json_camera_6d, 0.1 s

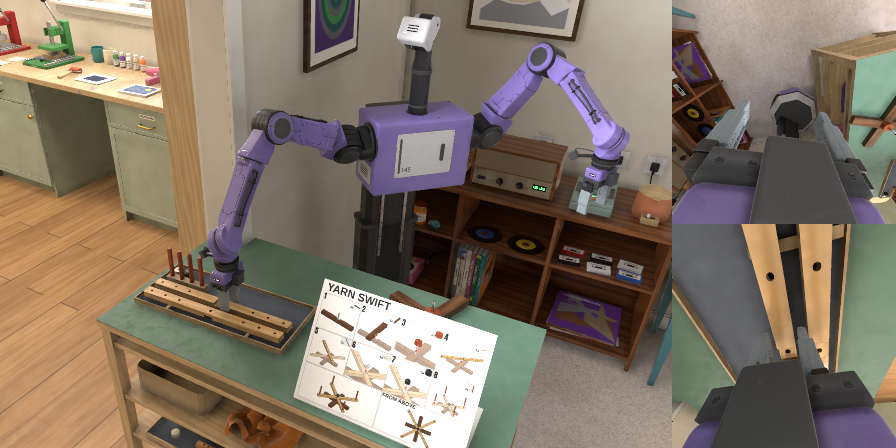R -307 224 1662, -3 86 50, -43 44 -79, 38. L 755 -57 1701, -3 87 49, -78 29 -56, 94. Base. Camera 1075, 3 -87 -50
{"right": {"position": [-0.307, 0.224, 1.662], "rotation": [0.903, 0.242, -0.355, -0.428, 0.441, -0.789], "gripper": 0.038}, "left": {"position": [0.755, -0.057, 1.701], "rotation": [0.626, 0.403, -0.667, -0.779, 0.287, -0.557], "gripper": 0.094}, "base": [0.000, 0.000, 0.000]}

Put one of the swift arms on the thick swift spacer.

{"right": {"position": [-0.307, 0.235, 1.668], "rotation": [0.903, 0.242, -0.355, -0.428, 0.438, -0.790], "gripper": 0.038}, "left": {"position": [0.755, -0.057, 1.702], "rotation": [0.626, 0.403, -0.667, -0.779, 0.287, -0.557], "gripper": 0.094}, "base": [0.000, 0.000, 0.000]}
